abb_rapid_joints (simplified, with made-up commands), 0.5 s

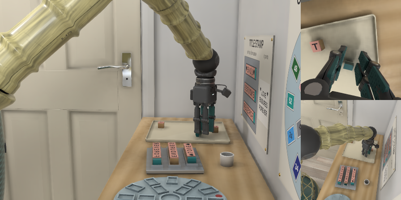R joints 135 7 25 86 -27 -57 91, 830 -80 839, 0 0 -100, -88 -48 0, 30. Torso joints 418. Camera 147 -1005 1150, 45 87 -18, 89 -46 -1
MoveAbsJ [135.1,7.2,25.1,86.1,-27.3,-56.6,90.9], v10, fine, tool0;
g_MoveTo 30.5;
Set_torso [418.4];

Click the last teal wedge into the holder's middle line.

MoveAbsJ [134.6,7.3,25.2,86.2,-27.7,-56.3,91.1], v20, fine, tool0;
g_MoveTo 17.7;
